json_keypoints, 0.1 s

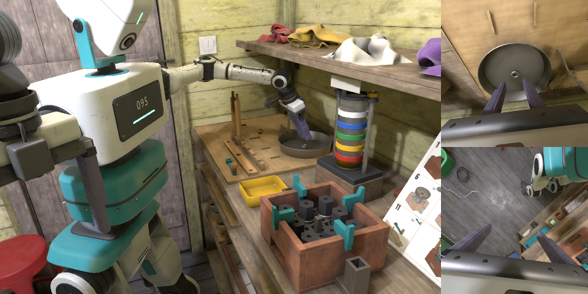R 240 -400 1137, 0 0 -100, 34 94 0, 128. L 485 604 916, 33 22 -92, -54 84 0, 47. Base. Camera 557 -632 1403, -30 87 -40, 95 30 -7
{"right": {"points": [240.5, -399.8, 1257.3, 215.1, -469.1, 1137.2, 265.5, -330.0, 1137.4]}, "left": {"points": [445.2, 577.5, 1026.5, 466.8, 631.9, 916.5, 503.3, 575.2, 916.3]}, "base": [0.0, 0.0, 0.000]}

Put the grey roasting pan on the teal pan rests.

{"right": {"points": [240.5, -399.9, 1257.3, 215.0, -469.2, 1137.2, 265.4, -330.1, 1137.4]}, "left": {"points": [446.7, 582.7, 1024.3, 468.4, 637.5, 914.5, 505.0, 580.9, 914.2]}}
